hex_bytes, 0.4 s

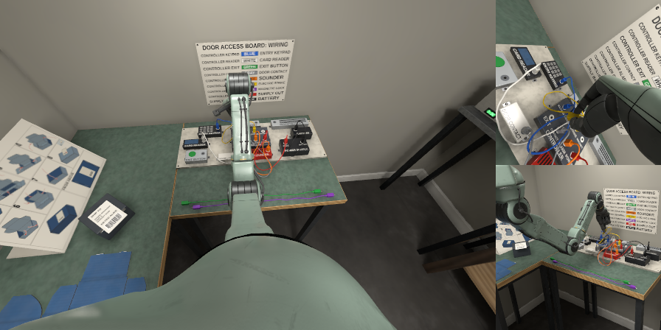R -45 554 651, 24 97 2, -44 9 89, 0, tips 21 43 148, 21 70 149, 8 54 75, -13 52 68. Base. Head 14 53. Camera 1568, 0 80 60, 100 0 0

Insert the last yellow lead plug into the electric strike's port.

419A7281D7F349C932FFF800800800800800800800800800800800800800800800800800
